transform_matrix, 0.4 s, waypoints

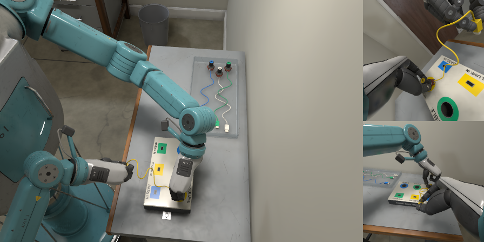R 379 20 108, 8 57 -82, 99 -13 1, 0, tips 15 38 125, 16 56 126, 6 45 63. L 529 4 52, 0 -4 -100, 3 100 -4, 4, tips 15 -35 124, 16 -61 125, 7 -45 63. Base. Camera 605 -290 839, -13 55 -83, 97 23 0
right matrix: 0.098 0.992 0.081 0.379 0.810 -0.127 0.572 0.020 0.578 0.010 -0.816 0.108; gripper: 0.000; thumb: 0.015 0.038 0.125; index: 0.016 0.056 0.126; middle: 0.006 0.045 0.063
left matrix: -0.999 0.033 0.004 0.529 0.033 0.999 -0.041 0.004 -0.005 -0.041 -0.999 0.052; gripper: 0.004; thumb: 0.015 -0.035 0.124; index: 0.016 -0.061 0.125; middle: 0.007 -0.045 0.063
base: 0.000 0.000 0.000

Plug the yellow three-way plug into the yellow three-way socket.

right matrix: 0.098 0.992 0.081 0.379 0.810 -0.127 0.572 0.020 0.577 0.010 -0.816 0.107; thumb: 0.017 0.053 0.119; index: 0.019 0.040 0.120
left matrix: -0.999 0.032 0.005 0.529 0.032 0.999 -0.043 0.003 -0.006 -0.042 -0.999 0.053; gripper: 0.008; thumb: 0.015 -0.031 0.124; index: 0.016 -0.065 0.125
